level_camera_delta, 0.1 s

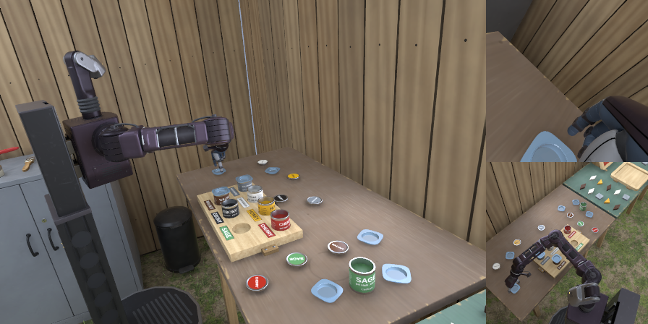R -177 524 1329, 0 100 0, -39 0 92, 47, tips 13 -1 104, 12 80 105, 5 36 62, -8 34 55, -18 33 50. Base. Camera 1374, -4 36 93, 99 12 0

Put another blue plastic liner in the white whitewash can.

R500511500500500500496t500503501i500496501m500500500r500500500l500500500
